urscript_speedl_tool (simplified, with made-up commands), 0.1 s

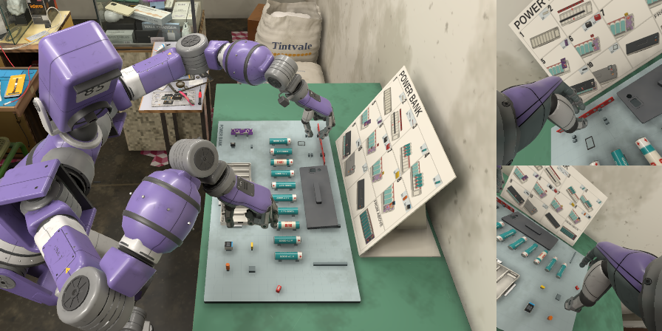R 2 750 632, 0 100 -1, 100 0 0, 51, tips 15 2 124, 15 92 126, 6 44 75, -10 41 66. L 188 842 1042, 2 100 0, -100 2 0, 17, tips 15 -31 124, 23 -62 125, 7 -63 125, -10 -40 66. Base. Camera 911, -1 68 73, 100 1 0

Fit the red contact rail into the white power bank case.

right: speedl(in_tool([0.000, 0.000, 0.000, 0.00, 0.00, 0.00]), a=5)
right: rq_move(119)
right: set_thumb([0.000, 0.000, 0.000])
right: set_index([0.000, 0.000, 0.000])
right: set_middle([0.000, 0.000, 0.000])
right: set_ring([0.000, 0.000, 0.000])
left: speedl(in_tool([-0.033, -0.050, 0.051, -0.05, 0.00, 0.01]), a=5)
left: rq_move(211)
left: set_thumb([0.000, 0.000, 0.000])
left: set_index([0.000, 0.000, 0.000])
left: set_middle([0.000, 0.000, 0.000])
left: set_ring([0.000, 0.000, 0.000])
set_base([0.000, 0.000, 0.00])
